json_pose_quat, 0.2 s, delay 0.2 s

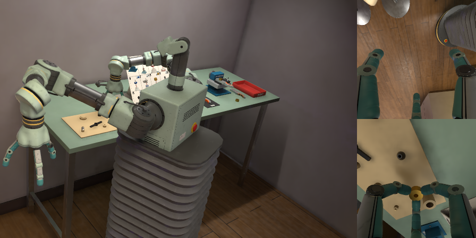R 520 -298 55, 0 0 -100, 18 -98 0, 22, tips 0 -20 131, 16 9 132, -16 9 132. L 187 580 257, 0 0 -100, 0 -100 0, 142, tips 0 82 147, 71 -41 147, -71 -41 147. Base. Camera -564 1287 987, 35 -82 -45, -87 -46 18
{"right": {"position": [0.520, -0.298, 0.055], "rotation": [0.001, 0.996, 0.090, 0.000], "gripper": 0.022, "thumb": [0.000, -0.020, 0.131], "index": [0.016, 0.009, 0.132], "middle": [-0.016, 0.009, 0.132]}, "left": {"position": [0.187, 0.580, 0.257], "rotation": [0.001, 1.000, 0.000, -0.001], "gripper": 0.142, "thumb": [0.000, 0.082, 0.147], "index": [0.071, -0.041, 0.147], "middle": [-0.071, -0.041, 0.147]}, "base": [0.000, 0.000, 0.000]}

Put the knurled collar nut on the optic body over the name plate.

{"right": {"position": [0.478, -0.364, 0.128], "rotation": [0.000, 0.996, 0.090, -0.001], "gripper": 0.007, "thumb": [0.000, -0.018, 0.130], "index": [0.011, 0.007, 0.129], "middle": [-0.011, 0.006, 0.129]}, "left": {"position": [0.187, 0.579, 0.257]}}
